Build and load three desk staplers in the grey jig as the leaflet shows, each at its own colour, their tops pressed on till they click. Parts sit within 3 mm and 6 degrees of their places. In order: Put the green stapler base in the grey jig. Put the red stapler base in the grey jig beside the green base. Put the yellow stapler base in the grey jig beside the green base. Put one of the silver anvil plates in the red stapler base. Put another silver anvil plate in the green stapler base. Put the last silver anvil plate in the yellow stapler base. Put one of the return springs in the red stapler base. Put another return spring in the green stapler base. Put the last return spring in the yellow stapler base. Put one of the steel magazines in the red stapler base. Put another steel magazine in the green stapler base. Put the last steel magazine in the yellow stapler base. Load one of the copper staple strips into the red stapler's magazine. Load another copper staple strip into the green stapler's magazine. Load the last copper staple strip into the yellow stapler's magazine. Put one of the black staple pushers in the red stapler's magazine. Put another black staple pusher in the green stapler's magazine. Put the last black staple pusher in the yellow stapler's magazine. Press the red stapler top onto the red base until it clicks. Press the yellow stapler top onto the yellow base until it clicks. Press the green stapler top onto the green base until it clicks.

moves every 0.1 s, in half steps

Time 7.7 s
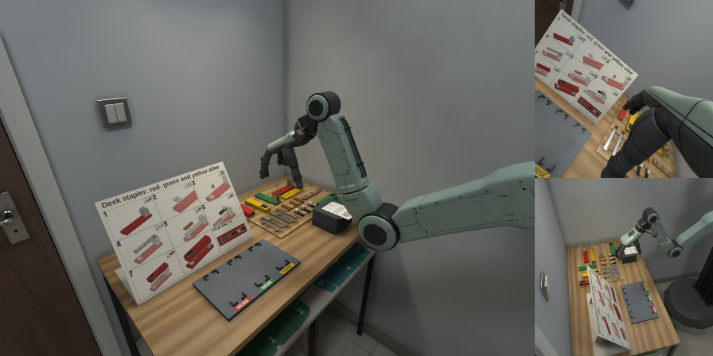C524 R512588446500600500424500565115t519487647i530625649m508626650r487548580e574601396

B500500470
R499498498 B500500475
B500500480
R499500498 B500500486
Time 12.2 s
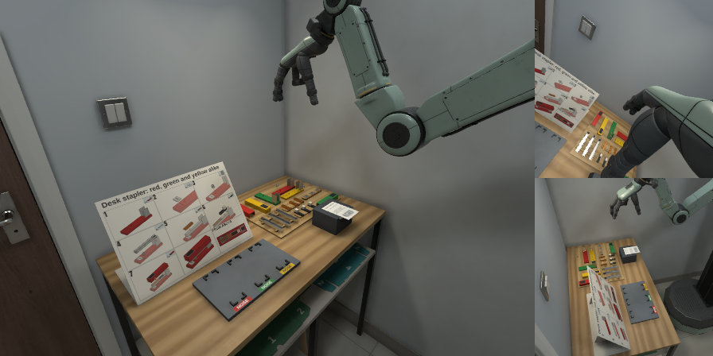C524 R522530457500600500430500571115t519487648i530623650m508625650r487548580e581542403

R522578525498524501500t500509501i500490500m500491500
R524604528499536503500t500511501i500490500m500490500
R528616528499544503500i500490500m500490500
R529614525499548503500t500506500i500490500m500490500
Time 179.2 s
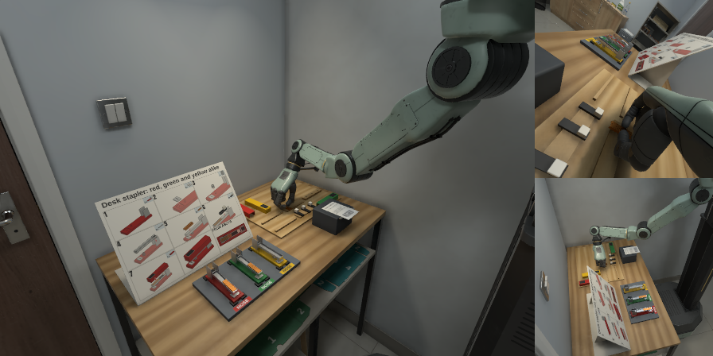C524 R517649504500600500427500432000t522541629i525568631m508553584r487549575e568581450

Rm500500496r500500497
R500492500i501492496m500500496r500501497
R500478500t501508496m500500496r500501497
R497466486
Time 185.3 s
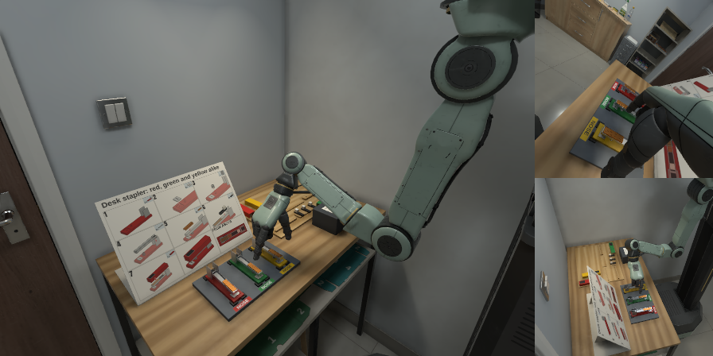C524 R504635422503600501426502433082t520487648i519625648m508553589r487548579e583608395

hold
hold
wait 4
R503488519t500501501i500492502
R506478545501500502500t500504501i500489502
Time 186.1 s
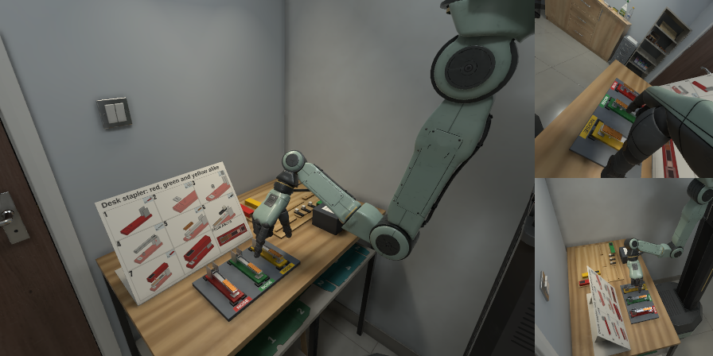C524 R504635423503600501426502433081t519487648i519623649m508553589r487548579e582608396

R514478578506500506500t500508501i500488501
R524482605509500509500t500510501i500489500
R532488616511500512500t500510501i500490500
R538492618512500514500t500507500i500490500
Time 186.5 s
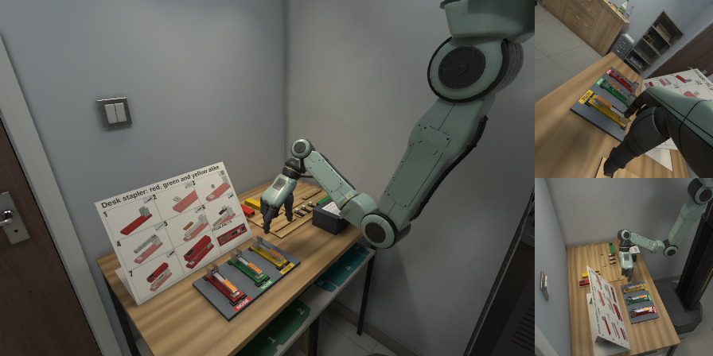C524 R509630448494600507426500433059t520500651i520605650m508553589r487548579e580606404

R545498614514502513500t500504498i500490500
R548500612513502511500t500503498i500490500
R555502611509502509500t500506500i500489500
R561504610506500506500t500509500i500489500
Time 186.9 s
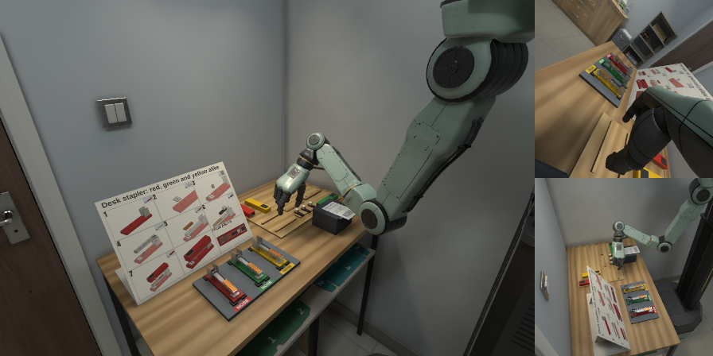C524 R520630473485598514425498434046t520506649i520591650m508553589r487548579e581604414

R565508606505500504500t500510500i501489500
R569510604504502503500t500511500i501490500
R575514598504502503500t500511500i500495500
R577518590504500503500t500511500i500495500
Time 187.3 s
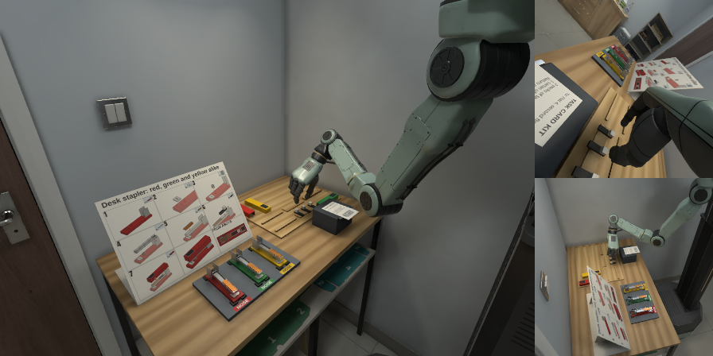C524 R533632493482597515425496434029t520518649i520581650m508553589r487548579e584599428

R569520574504500503500t500511500i500496500
R556522554t500511500
R535526531t500507500i500499500
R516526512t500502499i501495499
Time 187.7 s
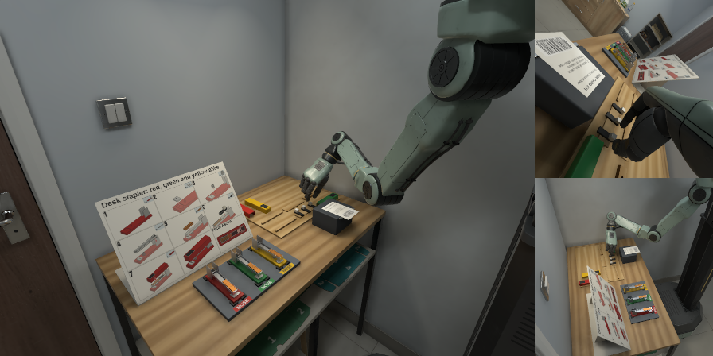C524 R546638506480597516425496434014t520531649i521577650m508553589r487548579e588595436

R504516503t500501500i500499500
Rt500503500i500501500
Rt500504500
Rt500502499i500498499
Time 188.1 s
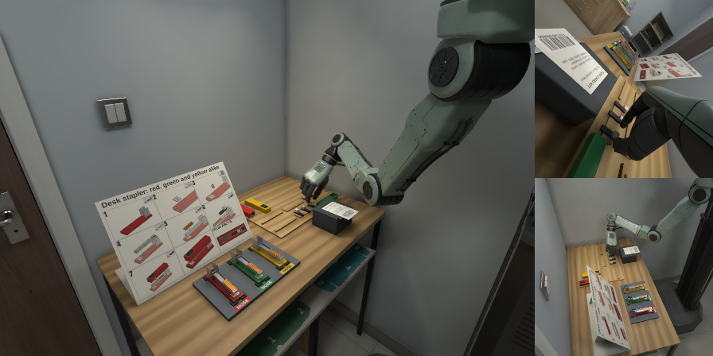C524 R546639506481597517425496434011t520534648i521576650m508553589r487548579e588595436

R500502500501500502500t500501500i499500500
R500510500t500502500i500499500
R500518500t500507499i501495499m500500498r500500498
R500520500t501511497i502489497m500500496r500500496
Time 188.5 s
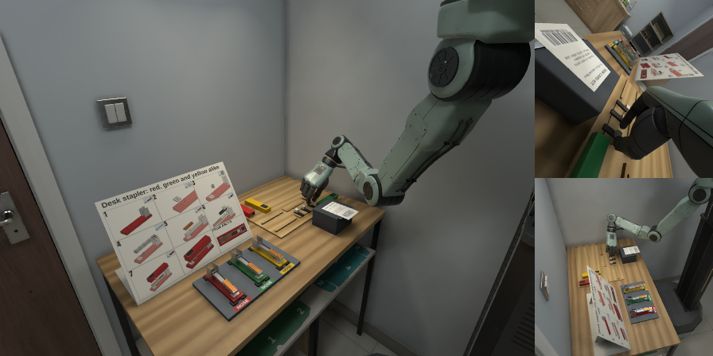C524 R546642506480597517425496434004t520539648i522572649m508553588r487549578e589595436

R500516500t499499501i499503501m500500501r500500501
R499512498t499494502
R499510498t499493502i498508502
R500504500t500498500i500502500
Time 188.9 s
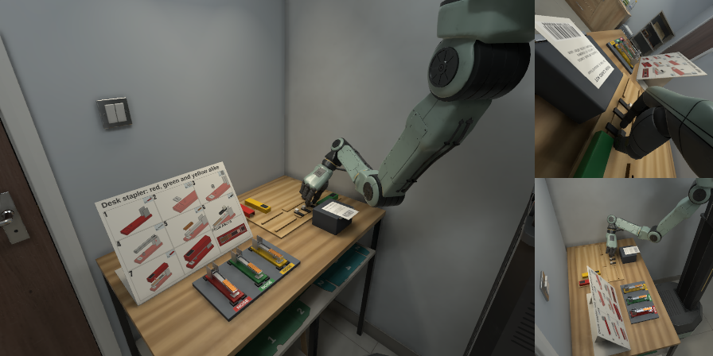C524 R546644506480597517425496434010t519535649i520577650m508553590r487548580e589596435

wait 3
Rt500502500i500499500
Rt500505500i500496500
Ri500496500
Rt500504500i500495500
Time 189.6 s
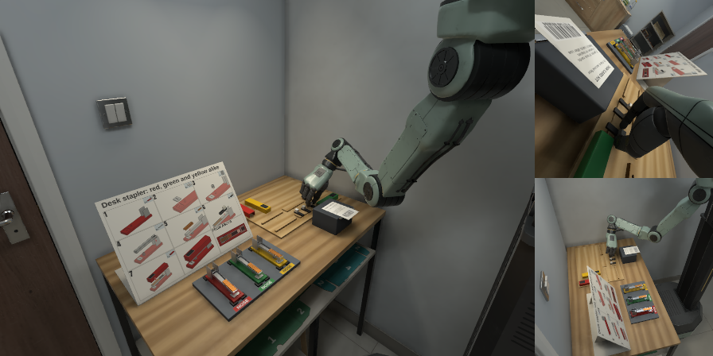C524 R546644506480597517425496434004t519540649i521574650m508553590r487549580e589596435

Rt500504500i501495500
Rt500504500i501495500
Rt500499500i500499500
Rt500503499i500496499m500500499r500500499
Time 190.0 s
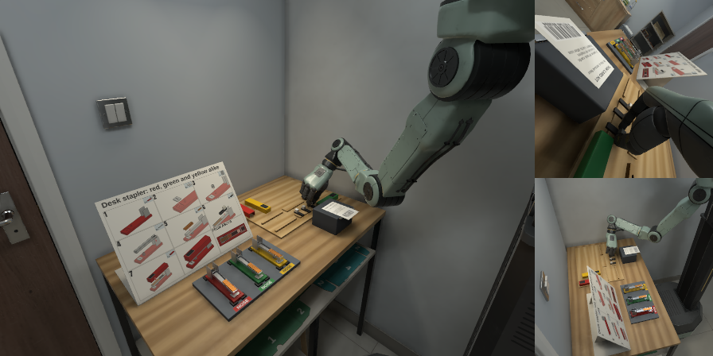C524 R546644506480597517425496434001t519542649i522570651m508553590r487549580e589596435

Rt501505498i501495498m500499496r500500496
Rt501506498i501495498
Rm500500496r500500496
Rm500500496r500500497
